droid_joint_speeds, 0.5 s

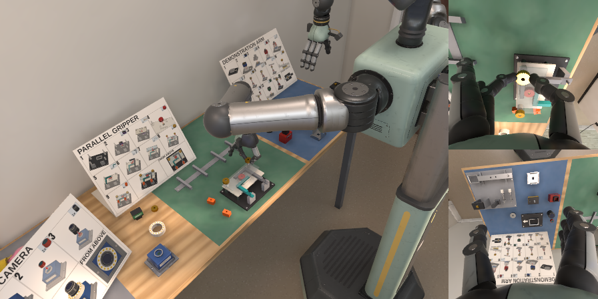R joints 138 37 -123 122 -69 31 79, 447 -188 343, 0 0 -100, 0 100 0, 126, tips 0 -75 145, 23 74 147, 0 74 147, -23 74 147. L joints 88 47 -107 110 -73 -8 152, 461 240 89, -1 1 -100, -100 0 1, 18, tips 0 19 143, 23 -87 141, 0 -17 145, -23 -78 145. Torso joints 773. Base. Camera -267 995 1098, 56 -49 -67, -71 -69 -9

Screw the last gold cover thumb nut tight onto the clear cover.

[0.01, 0.00, 0.00, 0.00, 0.00, 0.01, 0.00, 0.00, 0.000, 0.000, 0.000, 0.000, 0.000, 0.000, 0.000, 0.000, 0.000, 0.000, 0.000, 0.000, 0.08, 0.00, -0.04, 0.04, -0.01, 0.05, 0.03, 0.97, 0.000, 0.000, 0.000, 0.000, 0.000, 0.000, 0.000, 0.000, 0.000, 0.000, 0.000, 0.000, -0.003, 0.000, 0.000, 0.000]
